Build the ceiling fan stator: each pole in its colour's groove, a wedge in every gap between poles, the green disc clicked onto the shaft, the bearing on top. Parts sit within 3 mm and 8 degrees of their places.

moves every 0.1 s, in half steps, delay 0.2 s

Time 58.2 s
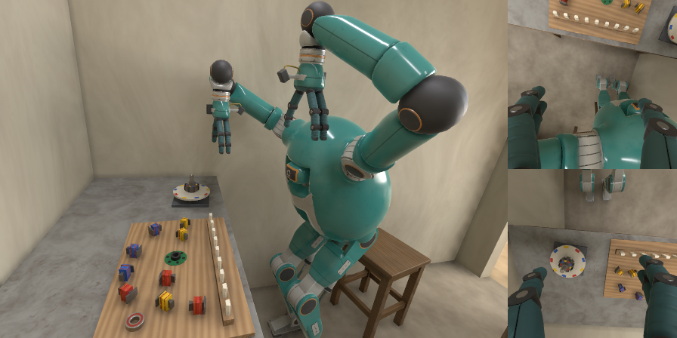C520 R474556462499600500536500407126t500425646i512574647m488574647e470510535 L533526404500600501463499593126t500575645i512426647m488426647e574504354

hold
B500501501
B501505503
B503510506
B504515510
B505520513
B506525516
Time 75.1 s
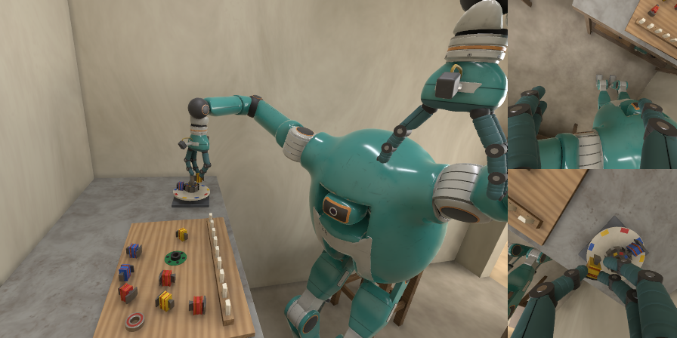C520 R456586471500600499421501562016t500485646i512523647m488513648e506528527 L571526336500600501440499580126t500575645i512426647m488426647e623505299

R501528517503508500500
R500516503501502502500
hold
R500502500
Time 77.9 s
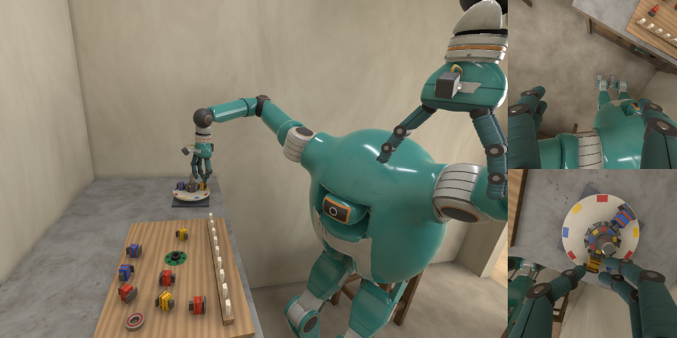C520 R457595481499600503432497574023t500481646i512526647m488516646e512528530 L571526336500600501440499580126t500575645i512426647m488426647e623504299

R497460392500444497500t500498500i500495500
R496480374500434497500
R496496372499434498500
R496508372497434500500
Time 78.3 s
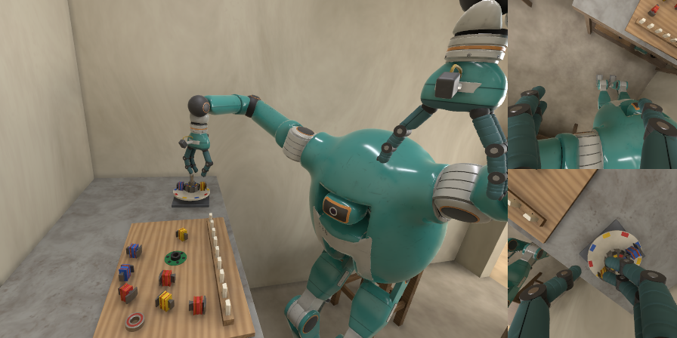C520 R456583462499600502411498546031t500476646i512525647m488522647e501528524 L571526336500600501440499580126t500575645i512426647m488426647e623504299

R496522372499432498500
R496546372499432498500
R496566374496434498500e434514396
R498568393496444498500
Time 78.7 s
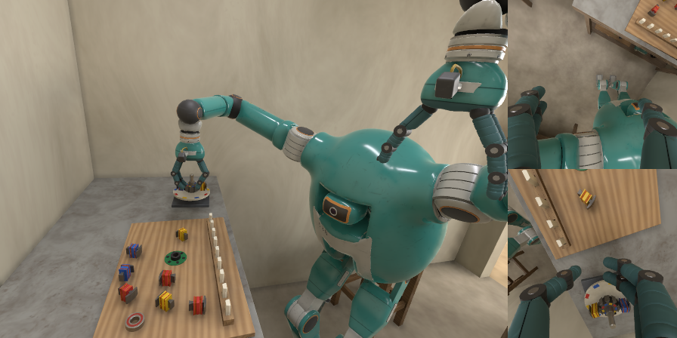C520 R455587434500600502400500497030t500476646i512523647m488523647e482528506 L571526336500600501440499580126t500575645i512426647m488426647e623504299

R498558414497456500500
R499536452498476501500
R499516480498490501500
hold
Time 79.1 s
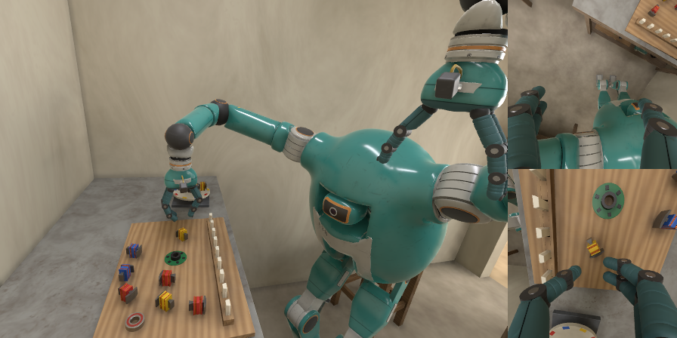C520 R454600413501600501408501460030t500476646i512523647m488523647e471532486 L571526336500600501440499580126t500575645i512426647m488426647e623504299

hold
hold
hold
R500506500
R500514500
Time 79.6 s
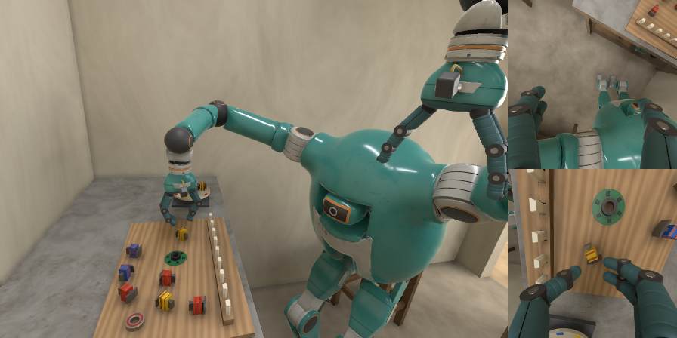C520 R454601412500600500409500458030t500476646i512523647m488523647e470533484 L571526336500600501440499580126t500575645i512426647m488426647e623504299

R500528500
R499536498
R500532500
R500520500
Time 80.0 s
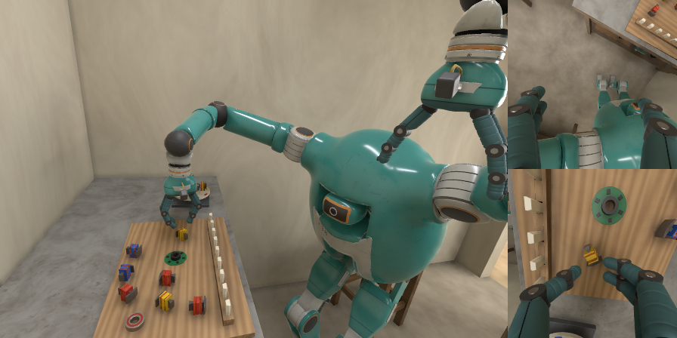C520 R454604412500600500409500458030t500476646i512523647m488523647e469534483 L571526336500600501440499580126t500575645i512426647m488426647e623505299

R500508500
hold
hold
Rt500510500i500491500
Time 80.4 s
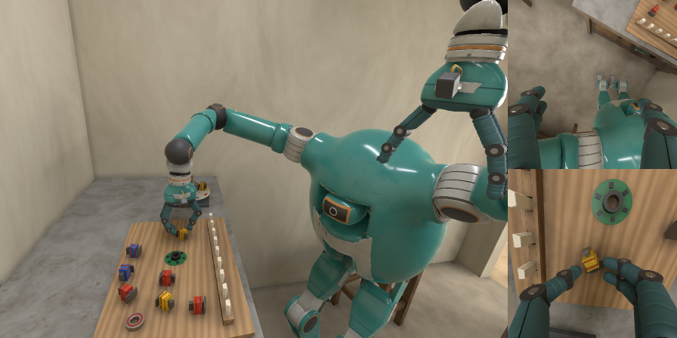C520 R454609412500600500409500458030t500476646i512523647m488523647e469536483 L571526336500600501440499580126t500575645i512426647m488426647e623505299

Ri500488500
hold
hold
Rt500504499i500495499
Rt500506498i500492498
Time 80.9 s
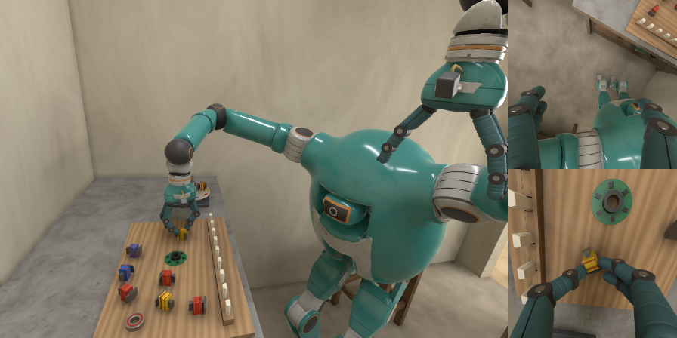C520 R454609412500600500409500458018t500484646i512515647m488523647e469536483 L571526336500600501440499580126t500575645i512426647m488426647e623505299

Rt500507497i500490497
Rt500508497i500488496
Rt500509496i500487495
Rt500510496i500486494
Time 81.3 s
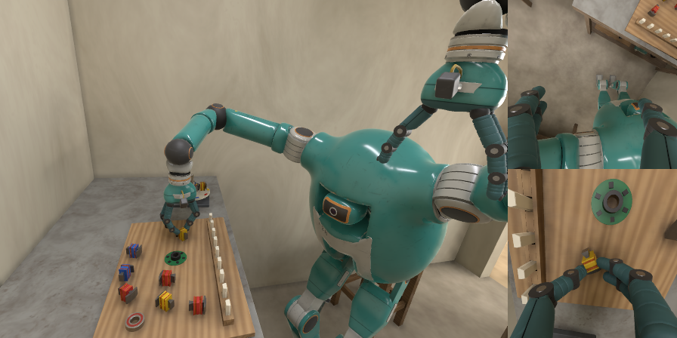C520 R454609412500600500409500458016t500485646i512513648m488523647e469536483 L571526336500600501440499580126t500575645i512426647m488426647e623505299

hold
hold
R500492500
R500478503
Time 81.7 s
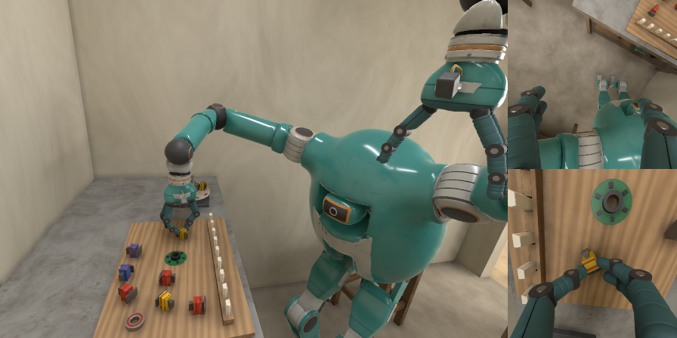C520 R454609412500600500409500458015t500485645i512513647m488523647e469536483 L571526336500600501440499580126t500575645i512426647m488426647e623505299

R498448510
R493420526
R485402561500498500500
R479398594
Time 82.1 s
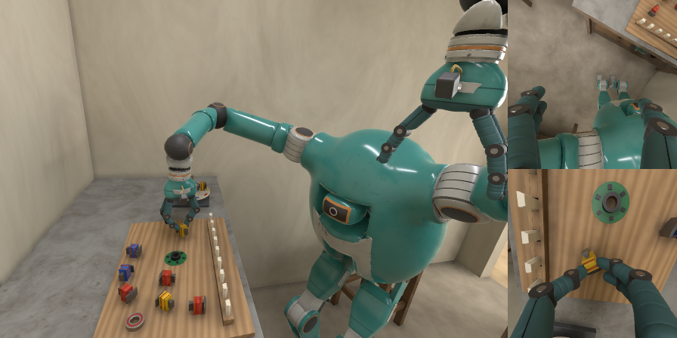C520 R454603412500600500409500458015t500485645i512513647m488523647e470534484 L571526336500600501440499580126t500575645i512426647m488426647e623505299

R475414615
R473438622500498500500
R471466626
R471488624
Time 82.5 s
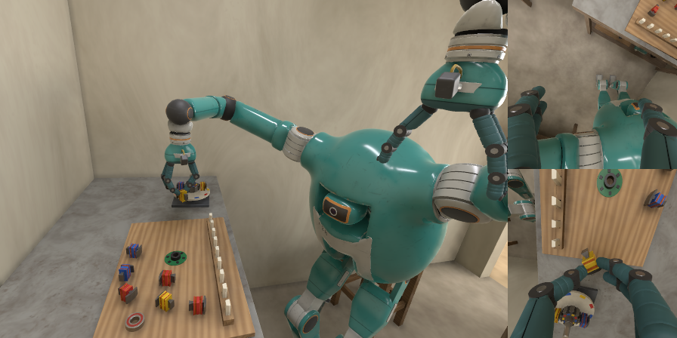C520 R450585427500600500410500457015t500485645i512513647m488523647e478529499 L571526336500600501440499580126t500575645i512426647m488426647e623505299

R470500625
R470502625500498500500
R471510624e551506547
R473520619
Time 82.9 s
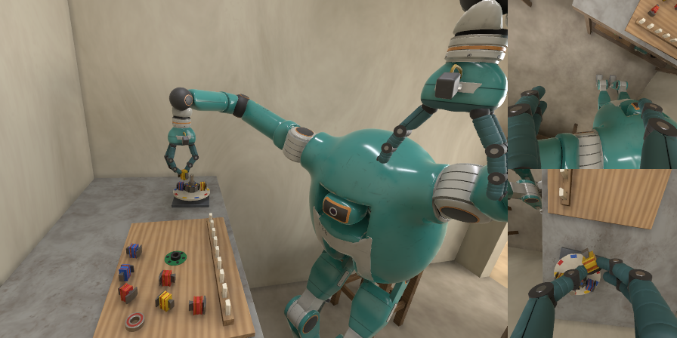C520 R444578458500600499410500456015t500485645i512513647m488523647e491528515 L571526336500600501440499580126t500575645i512426647m488426647e623505298

R477542599
R482560574
R490554539
R496538514
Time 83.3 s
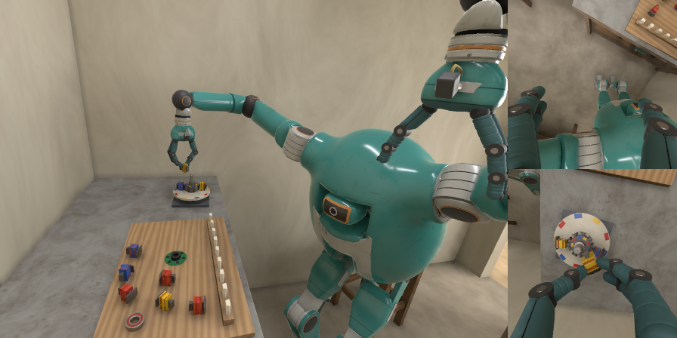C520 R438584483501600499410500455015t500485645i512513647m488523647e501528523 L571526336500600501440499580126t500575645i512426647m488426647e623504299

R500520503
hold
hold
hold
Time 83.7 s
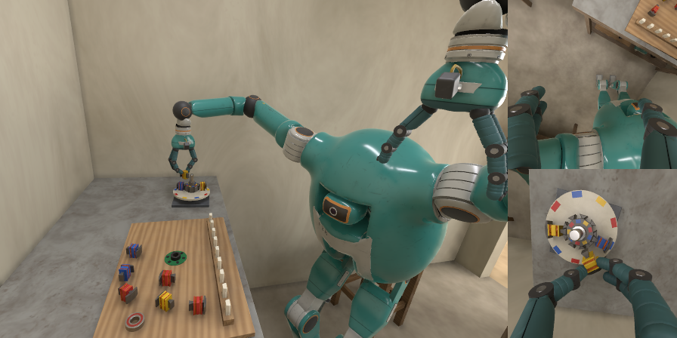C520 R437592489500600500411500455015t500485645i512513647m488523647e502528524 L571526336500600501440499580126t500575645i512426647m488426647e623504299

R502500499497502503500
R502500499494504505500
R501502502493504503500
R501506502493504503500
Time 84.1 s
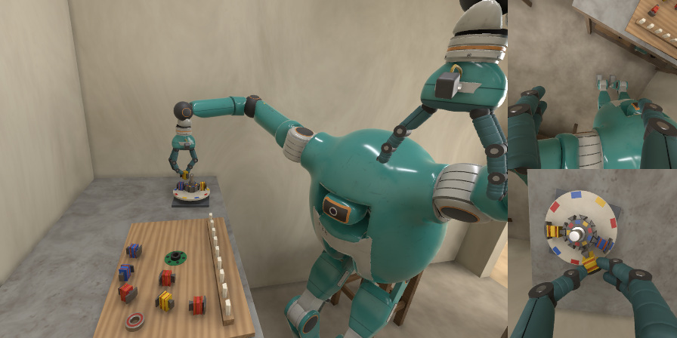C520 R437593489499600498410498456015t500485645i512513647m488523647e502528525 L571526336500600501440499580126t500575645i512426647m488426647e623504299

R501514502
R501522502
R500528500
R502530499
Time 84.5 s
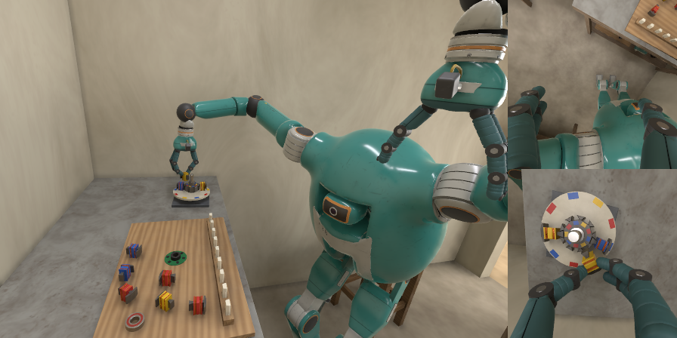C520 R437595489497600494409495458015t500485645i512513647m488523647e505528526 L571526336500600501440499580126t500575645i512426647m488426647e623504299

R502526499
R500518500500498500500
R500510500
R500504500500498500500
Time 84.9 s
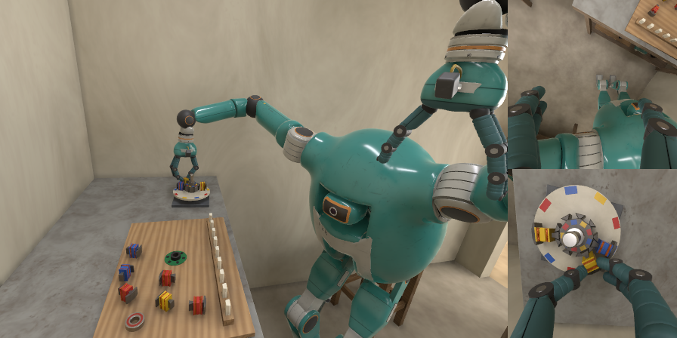C520 R437601489497600494409495458015t500485645i512513647m488523647e504528526 L571526336500600501440499580126t500575645i512426647m488426647e623504299

hold
hold
Rt500501500i500499500
R500494500t500501500i500499500
